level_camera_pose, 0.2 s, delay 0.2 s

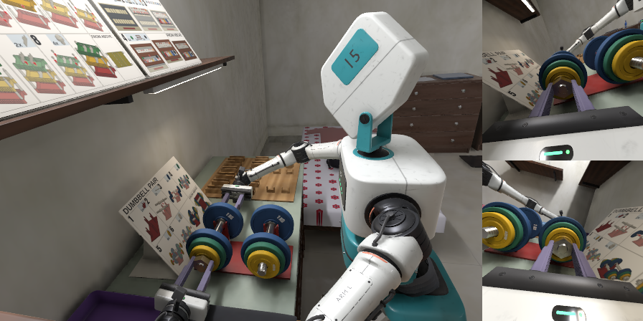R -111 595 907, -23 -1 -97, -97 -7 23, 44. L -177 594 635, 20 9 98, 96 19 -21, 45. Base. Camera 695, -4 40 92, 99 10 0
R472649477477499403403493523044 L456649409520509598596519479045 B500500500

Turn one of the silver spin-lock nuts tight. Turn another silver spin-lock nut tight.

R472649476477499403418554519035 L456649409521509597565574480035
